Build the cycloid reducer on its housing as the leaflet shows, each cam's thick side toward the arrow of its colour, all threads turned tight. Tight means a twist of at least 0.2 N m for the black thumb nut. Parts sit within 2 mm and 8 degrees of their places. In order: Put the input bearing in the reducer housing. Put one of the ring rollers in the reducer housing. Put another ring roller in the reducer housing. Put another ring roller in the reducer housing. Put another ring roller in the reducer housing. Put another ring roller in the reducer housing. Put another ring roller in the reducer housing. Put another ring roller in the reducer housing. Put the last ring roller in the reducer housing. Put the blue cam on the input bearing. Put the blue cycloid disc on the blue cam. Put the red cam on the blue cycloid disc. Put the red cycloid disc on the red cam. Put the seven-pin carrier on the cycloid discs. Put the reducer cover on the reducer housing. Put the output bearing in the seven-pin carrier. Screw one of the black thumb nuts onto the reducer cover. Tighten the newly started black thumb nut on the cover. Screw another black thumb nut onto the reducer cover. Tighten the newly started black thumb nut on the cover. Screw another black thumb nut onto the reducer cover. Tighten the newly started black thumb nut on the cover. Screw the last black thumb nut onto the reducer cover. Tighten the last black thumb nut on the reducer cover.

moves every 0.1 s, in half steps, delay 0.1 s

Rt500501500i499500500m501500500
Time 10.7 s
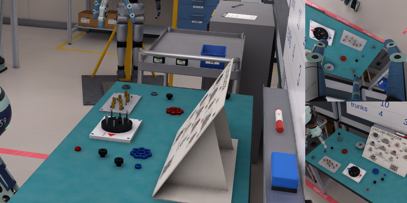C520 R467584690500600500528500596142t500418647i571541647m429541647e391501654

R502502501t500512500i490494500m510494500
R505506503
R507512504t500510499i491495499m509495499
R510516506t500507499i491495499m509495499
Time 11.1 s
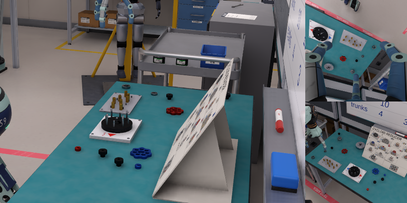C520 R467585691500600500528500596125t500429647i561535647m439535647e391501655

R514520508t500506500i490495500m510495500
R515522509t500505500i490494500m510494500
R516528512t500506500i489494500m511494500
R520532514t500507500i490494500m510494500
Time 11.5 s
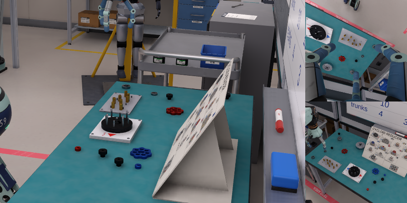C520 R470590692500600500529500596102t500437647i550529647m450529647e395503656

R524534514t500508500i490494500m510494500
R526538515t500509500i490494500m510494500
R527540516t500509500i490494500m510494500
R526540518t500509500i490494500m510494500
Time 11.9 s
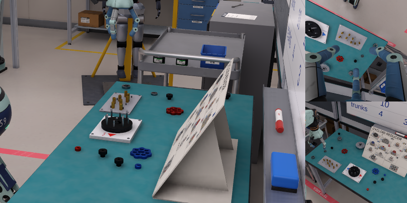C520 R476599696499600500529501596073t500449646i536521647m464521647e403507661

R525538517t500512500i490494500m510494500
R526538515t500512500i489494500m511494500
R526540515t500512500i489494500m511494500
R527540516t500512500i495497500m505497500
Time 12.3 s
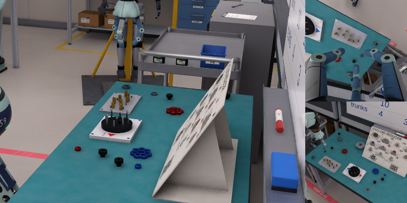C520 R482607700500600500529501596044t500464647i523514647m477514647e411512665

R527540516t500512500i495497500m505497500
R526538515t500506500i499499500m501499500
R526540515t500506497i488493495m512493495
R526540518t500505500i499499500m501499500
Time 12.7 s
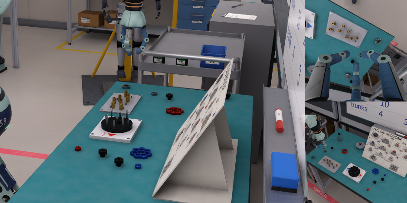C520 R487615703500600500528501596031t500474646i519511647m481511647e416516668

R526540518t500506498i493496497m507496497
R526540515t500512496i487493493m513493493
R526540515t500500501i504502501m496502501
R527540516t500496503
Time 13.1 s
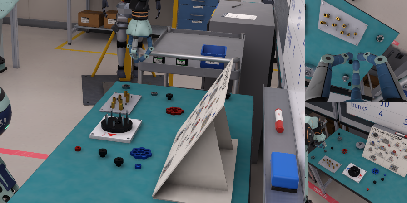C520 R493624707499600499528501596006t500484643i508505641m492505641e423523671

R526538518i510506505m490506505
R526540518
R526540515
R526540515
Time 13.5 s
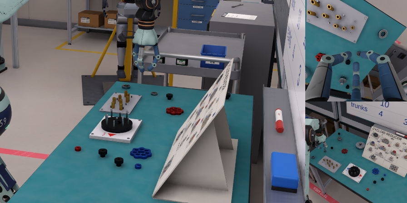C520 R499633711499600500528501596026t500479647i518511647m482511647e429531675

R524538514
R523538516
R521534512
R519532511
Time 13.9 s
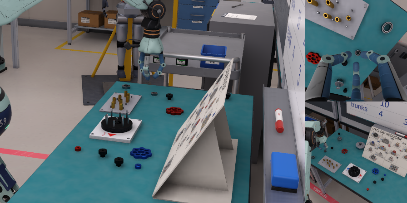C520 R504641714499600499528501596026t500478647i518511647m482511647e435539679

R515530509
R514528508
R512526507
R509522505
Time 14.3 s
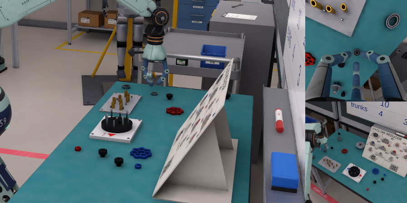C520 R508647716500600500528501596026t500478647i518511647m482511647e438546681

R505518503
R502516501
R502512501
R502508501
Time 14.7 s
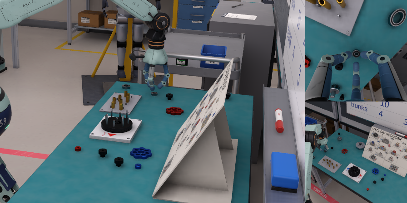C520 R509651717500600500528500596026t500478647i518511647m482511647e440549682

R500504500
R500502500
hold
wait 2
R499506502
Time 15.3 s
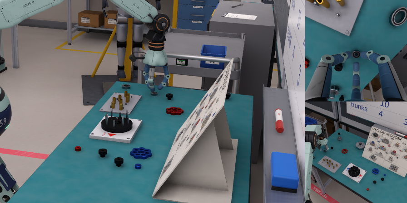C520 R509652717500600500528500596026t500478647i518511647m482511647e440550682

R501512503
R502516501
R502516501
R500514500
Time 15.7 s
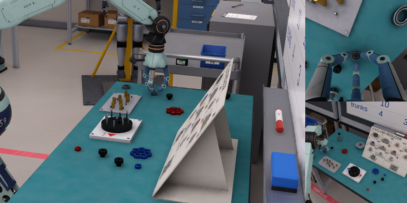C520 R509655717500600500528500596026t500478647i518511647m482511647e441552682

R500510500
hold
hold
Rt500505500i496497500m504497500
hold
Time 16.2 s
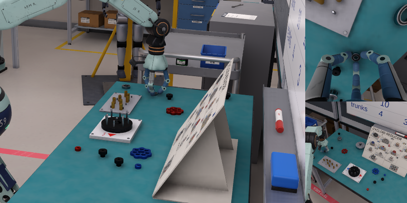C520 R509657717500600500528500596026t500478647i518511647m482511647e441553683

Rt500506500i495497500m505497500
Rt500502499i498499499m502499499
Rt500506497i493496496m508496496
Ri492496496m508495496
Rt500506498i493496497
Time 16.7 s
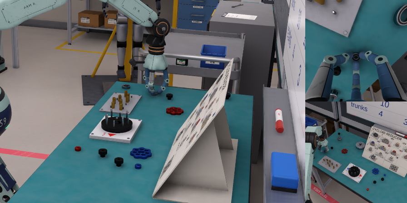C520 R509656717500600500528500596018t500483647i514508646m485509647e441553683

hold
Rt500503499i493496497m507496497
Rt500504498i492496496m508495496
Rt500505498i491495495m509495495
R500500500t500506497i490495494m510494494
R498484496i489494494m511493494
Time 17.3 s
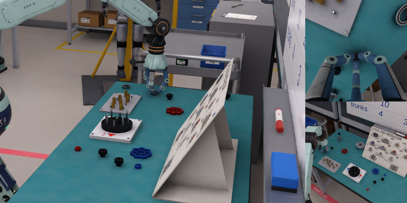C520 R509656717500600500528500596012t500487645i512507646m487507646e441553683

R497464489t500507496i488493493m512493493
R490448466t500508496i487493493m514493492
R479444441500498500500t500510495i486492492m515493491
R471450413
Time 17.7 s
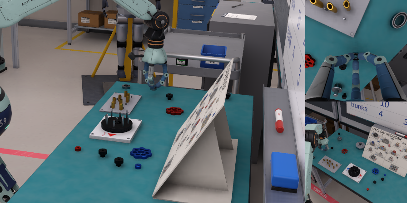C520 R508648712500600500528500596011t500487645i512507645m487506646e439547680

R465464395499498502500
R462474384499498502500
R461482383499496502500
R461488383
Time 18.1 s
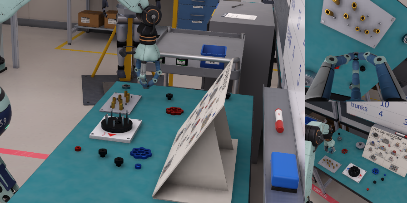C520 R500640689500600500526500596011t500487645i512507646m487506646e432531667

R462488381499498502500
R462488381499496502500
R461490383
R462490381497498501500
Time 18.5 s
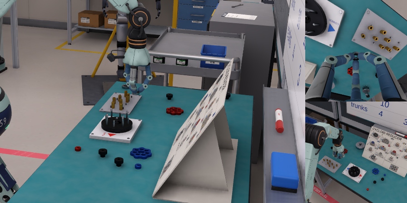C520 R491638663500600500524500597011t500487645i512507646m487506646e425522655

R461490383498498499500
R462496388500496500500
R465504395
R473514416497498501500
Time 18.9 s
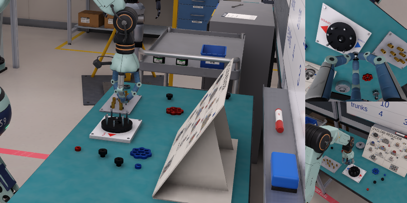C520 R482637638500600501522499598011t500487645i512507646m487506646e419516644

R480524439497498501500
R490528466
R495528485499498502500
R498516496
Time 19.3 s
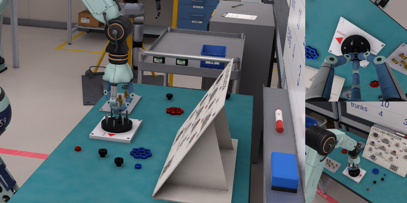C520 R479642626500600500520500598011t500487645i512507646m487506646e419517638

R500504500
R500500500498500499500
hold
hold
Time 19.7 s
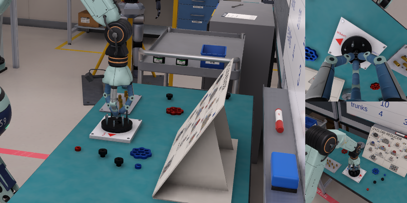C520 R478643626500600500520500598011t500487645i512507646m487506646e420518638

hold
R501500503
R500502504
R500504504
R501504503
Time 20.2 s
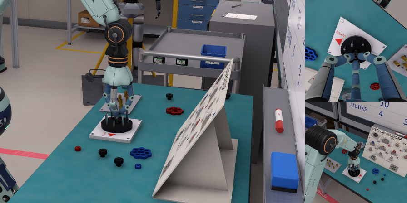C520 R478644627500600499520501598011t500487645i512507646m487506646e420518638

R502506501
R500508500
R500510500
R500510500
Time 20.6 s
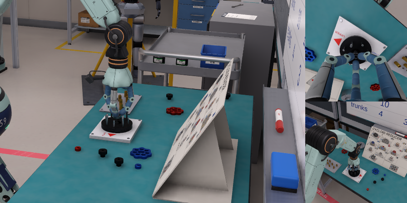C520 R479645627500600499520501598011t500487645i512507646m487506646e421519638

R500510500
R500510500
R500512500
R500514500
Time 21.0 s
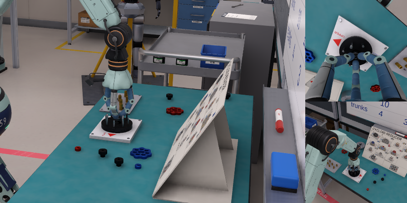C520 R479646627500600500520500598011t500487645i512506646m487506646e422519638

R500518500
R500520500
Rt500506497i490495494m511495494
Rt500500499i497500498m504499498
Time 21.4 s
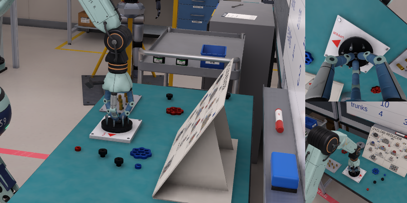C520 R479649627500600500520500598011t500487645i512506646m487506646e423520637

Rt500496501i503503501m499503501
Rt500495502m498503501
R499504502i503504502m498504501
Ri503504502m498504501
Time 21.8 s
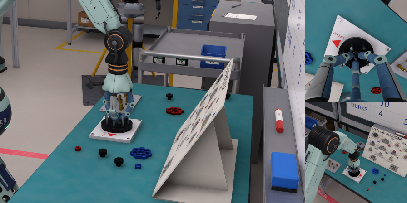C520 R479649627500600500520500598016t500483646i514507646m485507646e423521637

Ri502504501
Rm499504501
hold
Rm499505501
hold
R501498503i499502500
R501480503
R500458504m500505500
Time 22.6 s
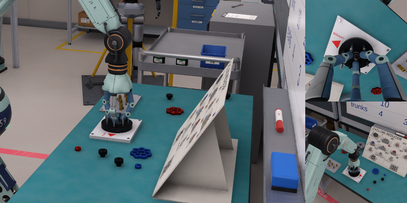C520 R479649626500600500520500598021t500482647i517509647m484508647e423521637

R502448513i498501499m501504500
R501452526m502502500
R502472559500510500500i499499500m501498500
R502492594502524501500i500498500m501497499
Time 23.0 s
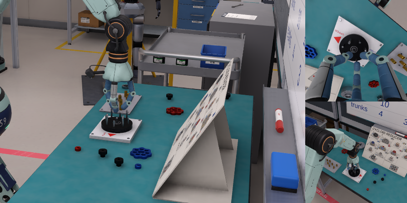C520 R479640630500600499520501598022t500482647i515511646m484512647e418516640

R502506620502534501500
R502514632500542500500m500498500
R501522619500546500500
R501526596502546501500
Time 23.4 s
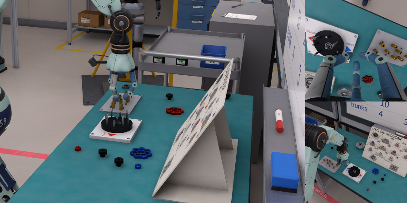C520 R479640654500600499543501590020t500482647i516509647m485509646e418516649

R502530562503536499500
R503528530503522499500
R500520512502512501500
hold
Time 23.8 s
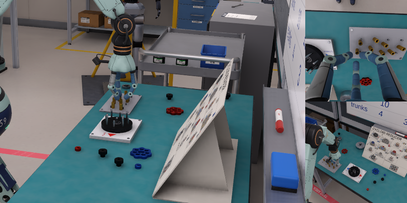C520 R480646668500600499565501576020t500482647i516509647m484509647e423519656

hold
hold
hold
R500508500
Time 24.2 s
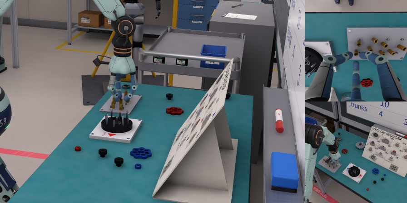C520 R479647669499600500566501575020t500482647i516509647m484509647e423520656

R500518500
R500524500
R500524500t500506500i496498500m505497500
R500520500
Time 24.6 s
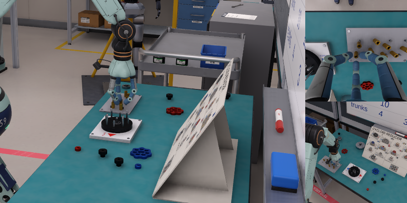C520 R479651669499600500566501575018t500483647i515508647m485508647e426522656

R500514500t500506500i496498500m505497500
R500508500t500506500i495497500m505497500
Rm501500500
Rt500504498i496498498m505497497
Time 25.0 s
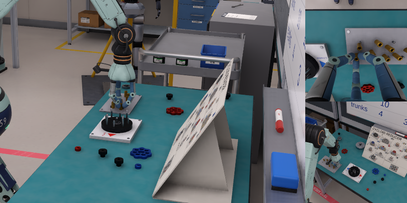C520 R479653669499600500566501575008t500489648i512507647m489506648e427523657

Rt500507495i491495494m511494493
Rt500509494i488493492m514492491
Rt500507496i490494494m511494494
R500496500i490495494
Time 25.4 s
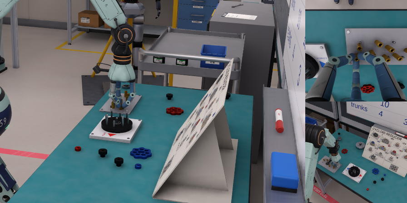C520 R479653669499600500566501575006t500490646i511506647m490506647e427523657

R500478500
R502460497
R500452484501504498500
R498456461500510500500
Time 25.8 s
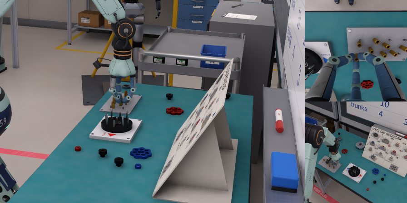C520 R480648668500600500567500575007t500490646i511506646m490506647e424521656

R497460428500516500500
R496466397500520500500
R493470379500522500500
R493478377499520502500
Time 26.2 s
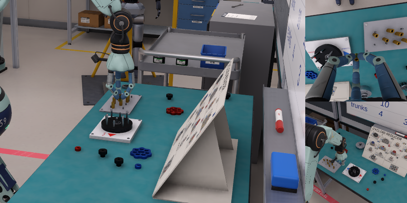C520 R479639650500600500576500565007t500490646i511506646m490506647e418516649

R493484379499520502500t500508496i488494494m513493493
R494490386499520502500t500510495i487494493m514493492
R496504406497520501500i486493492m515492491
R497516431498520499500
